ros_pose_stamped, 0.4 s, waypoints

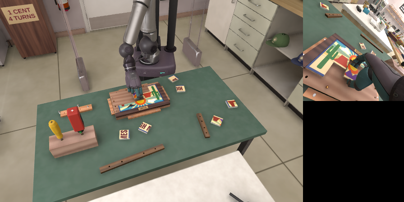R 404 -65 882, 0 0 -100, 96 29 0, 43, tips 14 17 124, 24 75 125, 6 76 125, -10 42 56, -22 42 51. Base. Camera 1212 -4 1675, -69 1 -73, 2 100 0
pose: {position: {x: 0.4035, y: -0.0653, z: 0.8824}, orientation: {x: -0.594, y: -0.804, z: -0.002, w: 0.000}}
gripper: {position: 0.0432}
thumb: {thumb_x: 0.0143, thumb_y: 0.0173, thumb_z: 0.1242}
index: {index_x: 0.0236, index_y: 0.0752, index_z: 0.1254}
middle: {middle_x: 0.0062, middle_y: 0.0757, middle_z: 0.1252}
ring: {ring_x: -0.0099, ring_y: 0.0425, ring_z: 0.0560}
little: {little_x: -0.0218, little_y: 0.0417, little_z: 0.0510}
base: {forward: 0.0000, left: 0.0000, turn_left: 0.000}

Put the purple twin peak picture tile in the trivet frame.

pose: {position: {x: 0.4025, y: -0.0630, z: 0.8808}, orientation: {x: -0.594, y: -0.804, z: -0.001, w: 0.000}}
gripper: {position: 0.0282}
thumb: {thumb_x: 0.0163, thumb_y: 0.0323, thumb_z: 0.1222}
index: {index_x: 0.0236, index_y: 0.0683, index_z: 0.1244}
middle: {middle_x: 0.0056, middle_y: 0.0687, middle_z: 0.1239}
ring: {ring_x: -0.0100, ring_y: 0.0427, ring_z: 0.0557}
little: {little_x: -0.0211, little_y: 0.0409, little_z: 0.0516}
